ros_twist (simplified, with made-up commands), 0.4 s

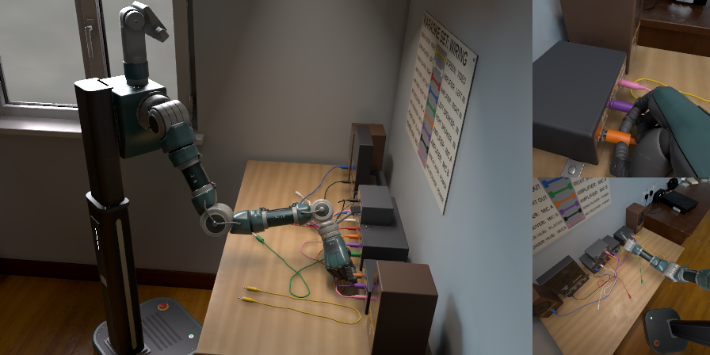R 337 -720 809, 35 -41 -84, -75 -66 0, 1, tips 16 35 106, 18 58 108, 7 45 62, -10 42 56, -22 42 51. Base. Camera -662 -1443 1767, 58 67 -46, 76 -65 2

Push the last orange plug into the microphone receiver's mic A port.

twist: {linear: {x: 0.009, y: -0.011, z: 0.001}, angular: {x: -0.06, y: -0.04, z: 0.01}}
gripper: {position: 0.000}
thumb: {thumb_x: 0.000, thumb_y: 0.000, thumb_z: 0.000}
index: {index_x: 0.000, index_y: 0.000, index_z: 0.000}
middle: {middle_x: 0.000, middle_y: 0.000, middle_z: 0.000}
ring: {ring_x: 0.000, ring_y: 0.000, ring_z: 0.000}
little: {little_x: 0.000, little_y: 0.000, little_z: 0.000}
cmd_vel: {linear: {x: 0.000, y: 0.000}, angular: {z: 0.000}}
